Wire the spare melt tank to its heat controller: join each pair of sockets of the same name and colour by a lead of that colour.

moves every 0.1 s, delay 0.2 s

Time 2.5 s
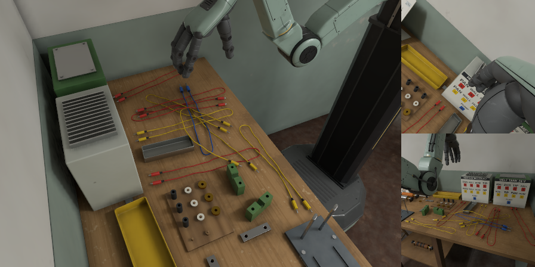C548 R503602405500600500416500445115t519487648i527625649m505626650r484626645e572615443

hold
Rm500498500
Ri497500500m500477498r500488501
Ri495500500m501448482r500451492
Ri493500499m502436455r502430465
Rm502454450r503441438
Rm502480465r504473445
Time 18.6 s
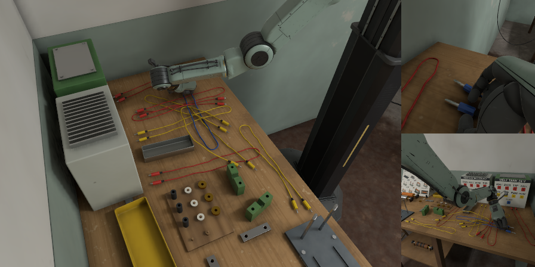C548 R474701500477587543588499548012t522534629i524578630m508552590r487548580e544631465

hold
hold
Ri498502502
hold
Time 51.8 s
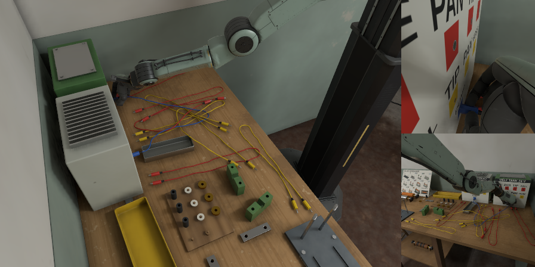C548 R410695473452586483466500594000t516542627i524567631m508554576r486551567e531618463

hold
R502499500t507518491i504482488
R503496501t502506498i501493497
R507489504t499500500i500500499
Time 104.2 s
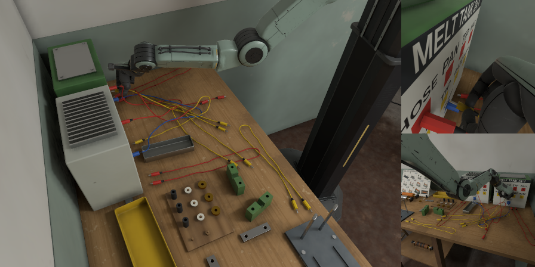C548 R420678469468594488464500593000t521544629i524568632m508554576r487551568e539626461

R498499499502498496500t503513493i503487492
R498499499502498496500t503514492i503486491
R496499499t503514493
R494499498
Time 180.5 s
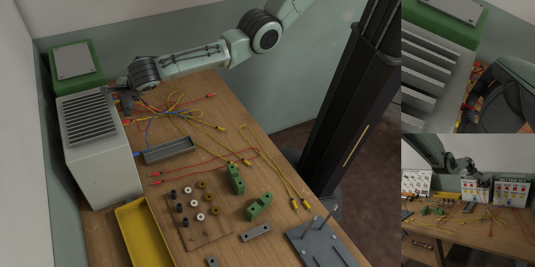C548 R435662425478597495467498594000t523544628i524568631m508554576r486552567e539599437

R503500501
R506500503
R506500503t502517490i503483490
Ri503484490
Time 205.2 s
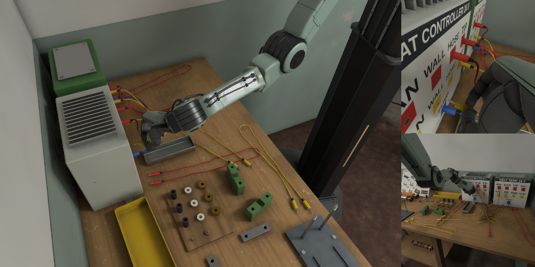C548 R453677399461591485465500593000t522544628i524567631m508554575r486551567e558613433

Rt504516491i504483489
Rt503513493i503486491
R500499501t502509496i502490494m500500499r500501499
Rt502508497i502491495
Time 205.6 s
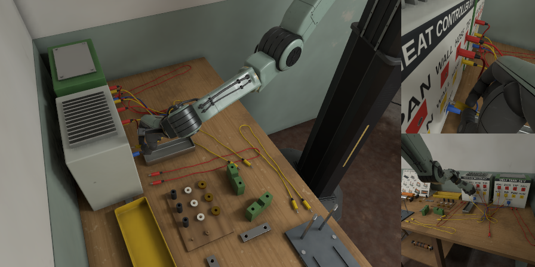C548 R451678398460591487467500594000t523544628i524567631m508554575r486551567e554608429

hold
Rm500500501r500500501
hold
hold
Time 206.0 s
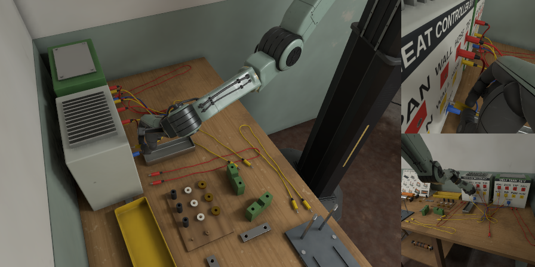C548 R451678398461591486467500594000t523543629i525567631m508554574r486552566e554608429

R500499500e501507500
Re502513501
Re502517502
Re502518501
Re502519501
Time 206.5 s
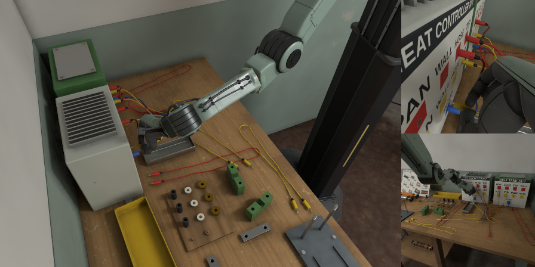C548 R451678398461591486467500594000t523544629i525567631m508554576r486552567e555611430

Re501520501
Re501520501
Re501520500
Re500520500
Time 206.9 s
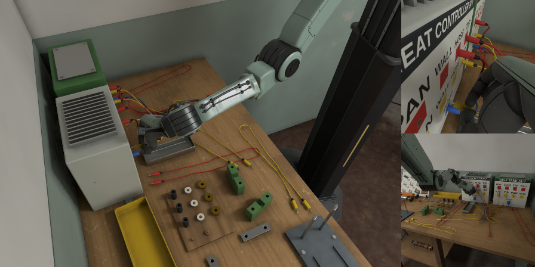C548 R451678399461591486467500594000t523544629i525567631m508554576r486552567e556619431

Re500520499
Re499519499
Re499518499
R500500500e499518499
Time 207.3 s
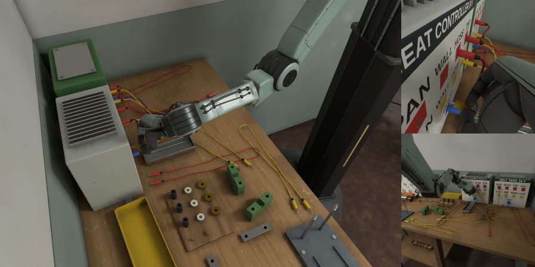C548 R451678398461591486467500594000t523544629i525567631m508554576r486552567e556628431

Re498515499
Re498512498
Re498508499
R500501500
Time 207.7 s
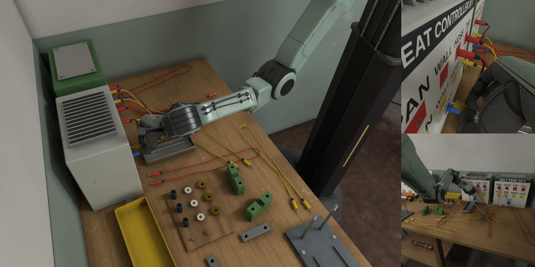C548 R451678399461591486467500594000t523544629i525567631m508554576r486552567e556636431

Re499502499
hold
hold
hold
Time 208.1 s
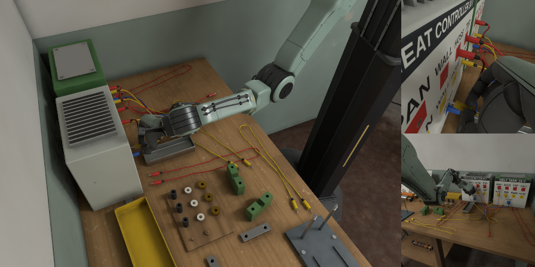C548 R451678398461591486467500594000t523544629i525567631m508554576r486552567e555639430

hold
R500500500501500498500
R500499500501500496500t502507497i501492495
R500499500502500495500t502506497
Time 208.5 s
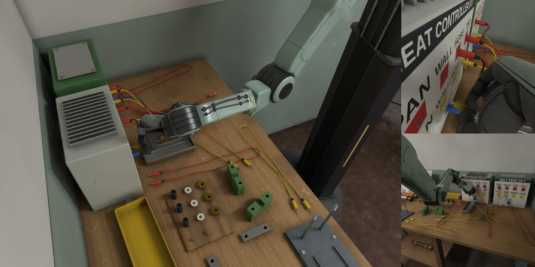C548 R451678398461591487467500594000t523544629i525567631m508554576r486552567e555639430

R500500500502500495500
R500500499502500496500i501493496
R500500500502500496500
R500499500502499495500
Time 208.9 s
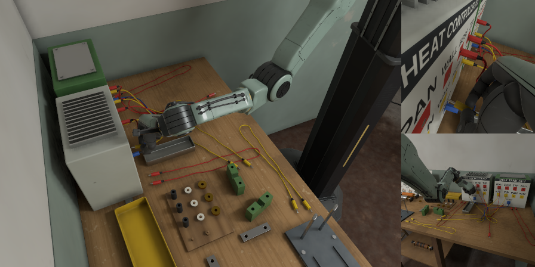C548 R451678398467594489467499594000t524543629i525567631m508554576r486552567e553636429

R499499499502499495500
R499500499502500495500
R500500500502500495500
R500499500502499495500
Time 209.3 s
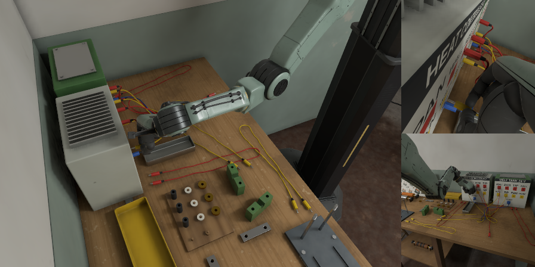C548 R452678398474596492466499594000t524543629i525567631m508554576r486552567e550633427

R500499500502499496500
R498499499501500497500
R496500499501500497500
R495500498
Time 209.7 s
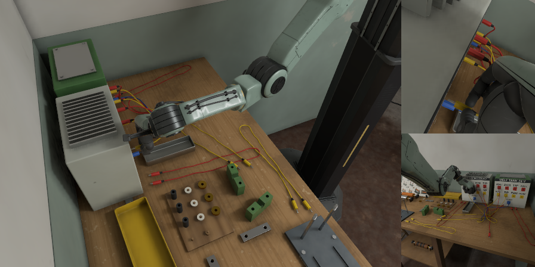C548 R452678398481598495465498594000t524543629i525567631m508554576r486552567e547629425

R495500498
R497500498t501506497
Rt501508497i502492495
Rt501509496i502490494
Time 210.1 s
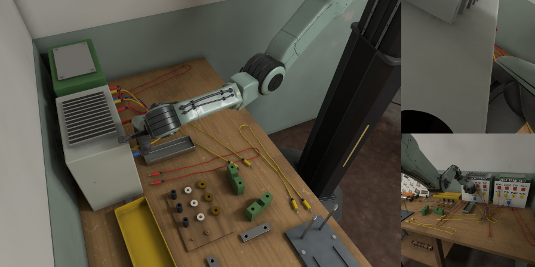C548 R450678398483598496465498594000t524543629i524567631m508554576r486552567e544626424

Rt501510495i502489493
Rt502514493i503486491r500499500
Rt503520489i504480487m500500501r500499501
R498500499t503521488
R497500498t503522488i505479486
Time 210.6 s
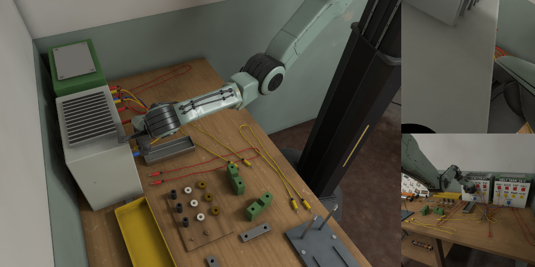C548 R450678398483598496465498594000t523543629i524567631m508554576r486552567e544625424

R495500497r500500499
R494499497m500500499
R494499497
R494500497
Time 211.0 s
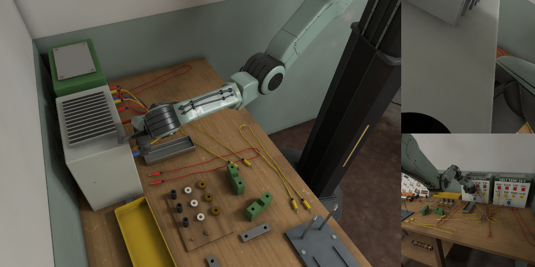C548 R450678398483598496465498594000t523544629i524567631m508554576r486551568e543625423

hold
R494500497
hold
hold
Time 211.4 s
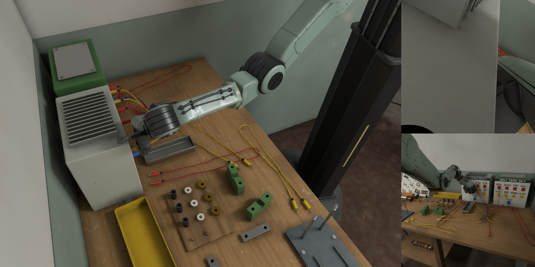C548 R450678397483598496465498594000t522544629i524567632m508554576r486551567e543624423

R494500497499500503500t505519489i505480486
R495500497497500506500t504515492i503483489r500501500
R495500497496500508500t502512493i503486492
R495500498496500509500t501510494i502488493
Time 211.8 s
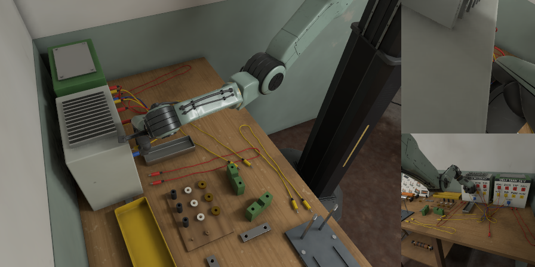C548 R450678398481598495466498594000t522544629i524567632m508554575r486551567e544625423

R496500498496499509500t502509495i500489493
R498500498497499507500t503508496i500490494
R500500499499500503500t503506497i502492495
R500499499501500499500
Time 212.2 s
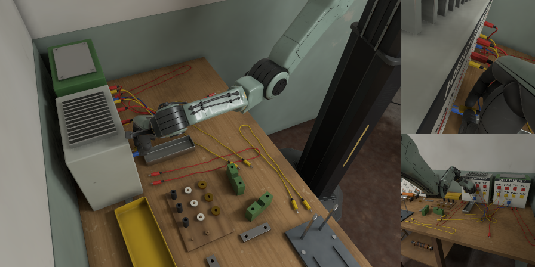C548 R448678397469594489465499594000t521544629i524568632m508554575r486552567e549632427

R499500499501500498500
hold
hold
Ri501493496
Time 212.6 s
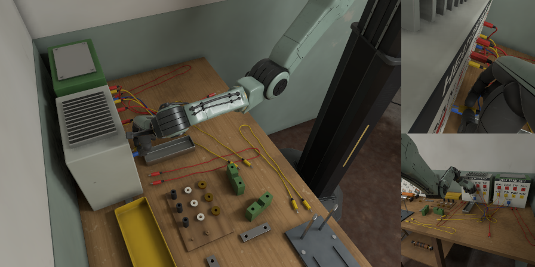C548 R448678397469595490465499594000t522543629i525567632m508554575r486552567e549632427

Rt502508496i501491495m500500501r500499501
Rt503515493i502485491m500499502r500499502
R500501498t504523487i504478485
Rt505525485i505476482
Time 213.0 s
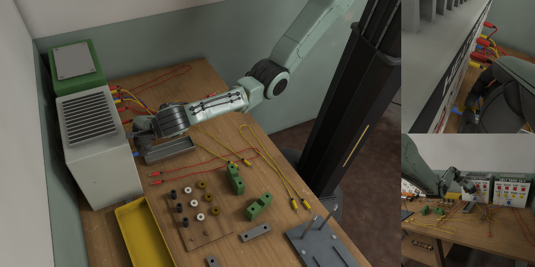C548 R448678397469594489465499594000t522543629i525567632m508554576r486552568e549632427

R499501498i505475481m500501499r500500499
R498501498t505522487i505477484m500501498r500501498
R496500498t504518490i504481487m500501497
R493500497i504480487m500500499
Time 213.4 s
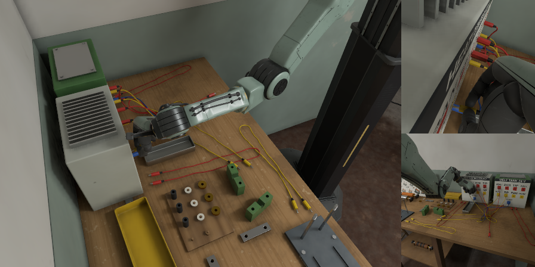C548 R448678396469594489465499594000t521544629i524568632m508554577r486551568e549632426

R492501496t505520488i505478485
R492502495t506522487i505476483
R492501495t506524485i505474481
R492500496i506474481
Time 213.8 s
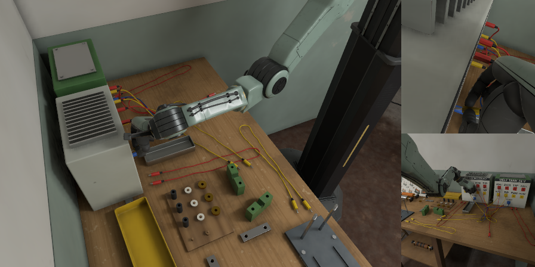C548 R447678396469594489465499594000t521544629i525568632m508554575r486552567e548630426

R493500496t505525485
R492500496
R491499495
hold
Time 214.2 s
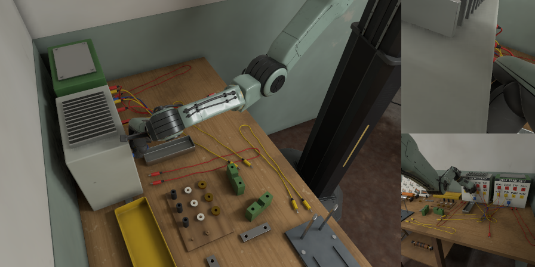C548 R445678395469595490465499594000t520545628i524568633m508554575r486552567e546628424

R495500496t507521487i505480487
hold
hold
Rt507521486i505479485
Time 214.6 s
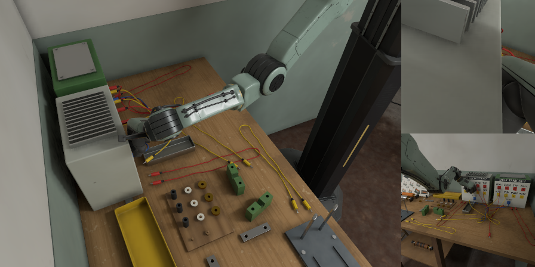C548 R444678395469594490466499594000t519550627i525562629m508554575r486552567e545626424

hold
R498502499500500500500
hold
Ri505480485
Rt506520486
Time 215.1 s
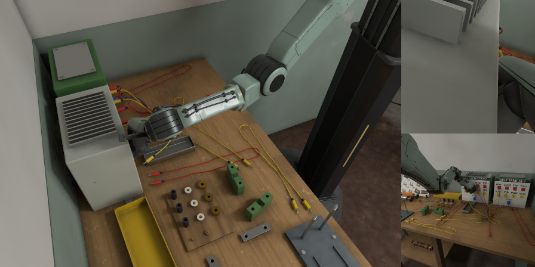C548 R444678395468594490466499594000t519550627i525561629m508554575r486552567e545627424

Ri505481485
R498501499t506517487i505483487m500501499r500500499
R499501499t505513490i504487490m500501497r500501497
R500500500t504508493i503491493
R500500500499500502500t503504496i502496497m500501497r500501497
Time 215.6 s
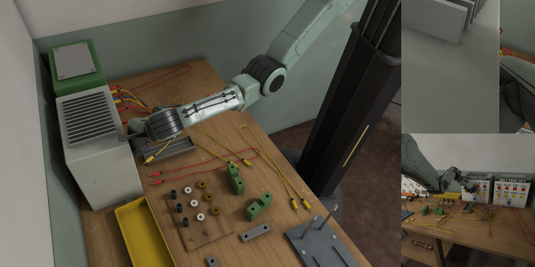C548 R444678395468594490466499594000t519550627i526561629m508555575r486552566e545627424

R500499500498500504500t503499499i502500500m500501497
R500499499498500505500t502496501i501505502m501500500r500501500
R500499499497500506500m500498505r500499504
R499500500498500506500m500498507r500499506
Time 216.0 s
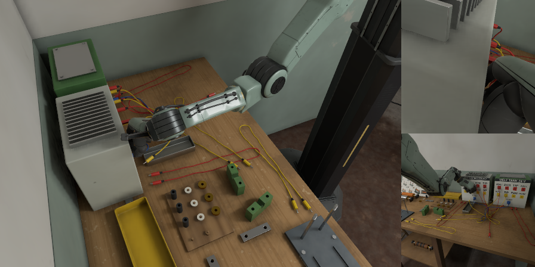C548 R444678395465593488466499594000t520547626i527561628m508555571r486552564e547629425

R498501501499500504500t501503499i500499500m500498507r500498506
Rt501506498i500496499m500500503r500499502
R499500500i500496499m500501500r500500499
R499500499m500501498r500501498
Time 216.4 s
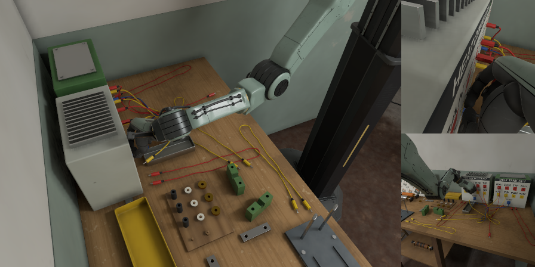C548 R444678395459590485466500594000t522546627i527563629m508553578r486551570e550633427

Rt500499501i499500501
R501500500i500501501m500499500
R507499503t500497501i500503501m500499504r500499503
R515500506500498500500t500497501i500506501m500498509r500497508
R519503510499493502500t500493501i498510501m500498509r500497509
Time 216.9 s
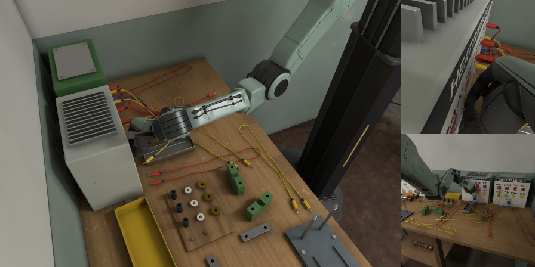C548 R444678395458590485466500594000t522547627i526563630m508554577r486551568e550633427

R521507513498488503500t500491501i498511501m499500508r500499508
R519510514498485503500t500492500i498509500
R516511513498484503500i499504500
R514511511498485503500
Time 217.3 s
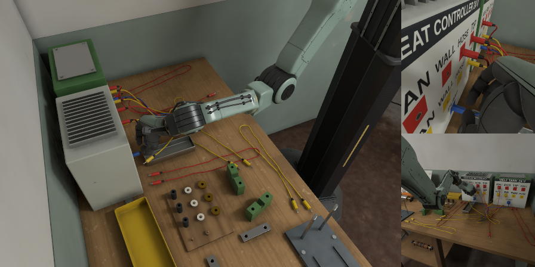C548 R451679398458589480457500590003t522540628i525573631m508551587r486548578e560644435

R512509509498487503500
R509505507499491503500
R505503504499495502500t501500501
R502502501
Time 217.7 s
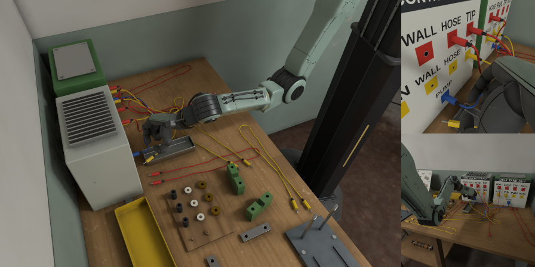C548 R458684403461586467436500577010t522536628i524577631m507552589r486549580e574655448

R501501500500499500500
R500500500t500501500
hold
hold
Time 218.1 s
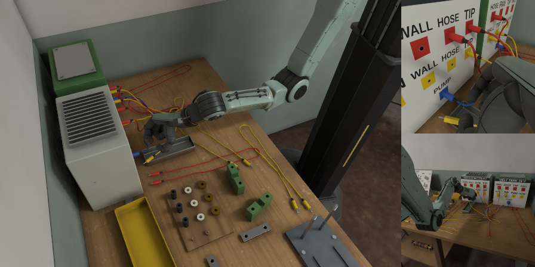C548 R460684404461585465433500575010t522536629i524577631m507552589r486549580e576656449

R499501500
R496506496500500499500
R493511492501500498500
R491517490
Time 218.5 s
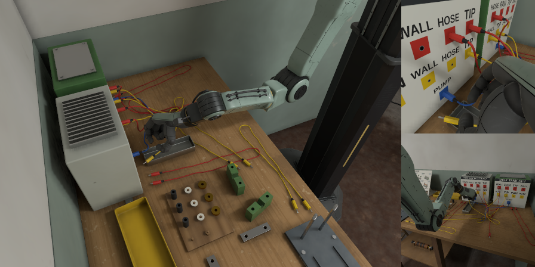C548 R459684404461585465433500574009t522536629i524577631m507552589r486549580e575656449

R491521490501500499500
R494518494
R499513498
R501509500500500500500
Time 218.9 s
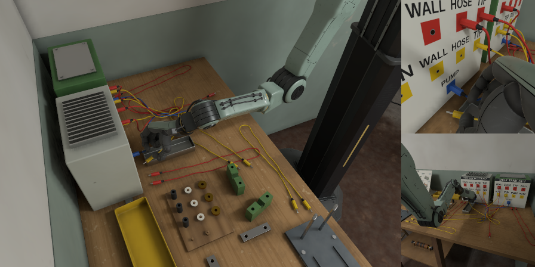C548 R456692400463586466433500575009t522536629i524577631m507552589r486549580e571653446

R501507501
Ri499499500
R500503500
Ri499498500
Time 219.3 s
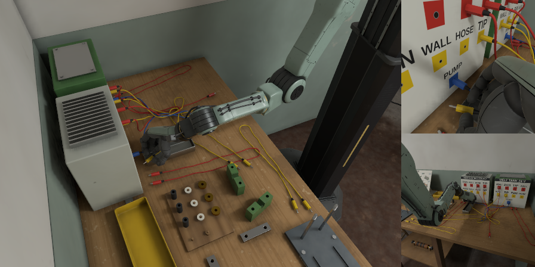C548 R455696399463587466433500574009t522536629i524577631m507552589r486549580e571653446

Rt500504500i500495500
hold
Ri501495500
Rt500502500i500500499
